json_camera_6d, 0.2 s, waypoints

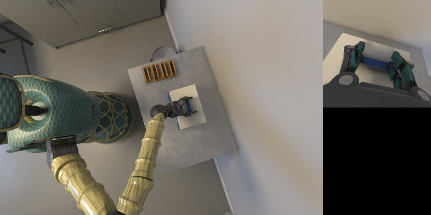R 162 -10 979, 76 -16 63, 28 96 -8, 69. Base. Camera 1154, -1 -8 -100
{"arm": {"position": [0.162, -0.010, 0.979], "rotation": [0.587, -0.235, -0.774, 0.275, 0.958, -0.082], "gripper": 0.069}, "base": [0.000, 0.000, 0.000]}

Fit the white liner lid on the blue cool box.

{"arm": {"position": [0.162, -0.009, 0.986], "rotation": [0.587, -0.235, -0.775, 0.276, 0.958, -0.082], "gripper": 0.058}, "base": [0.000, 0.000, 0.000]}
